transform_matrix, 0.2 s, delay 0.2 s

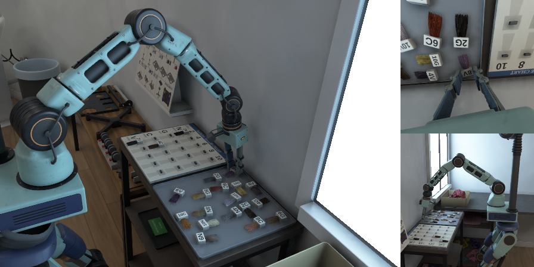R 644 4 33, 20 4 -98, -19 98 0, 31. Base. Camera -31 -864 760, 45 75 -48, 87 -49 5
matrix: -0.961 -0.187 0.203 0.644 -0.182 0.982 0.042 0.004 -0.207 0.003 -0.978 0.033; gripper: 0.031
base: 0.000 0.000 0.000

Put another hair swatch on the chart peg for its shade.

matrix: -0.961 -0.187 0.203 0.643 -0.183 0.982 0.041 0.004 -0.207 0.002 -0.978 0.047; gripper: 0.000
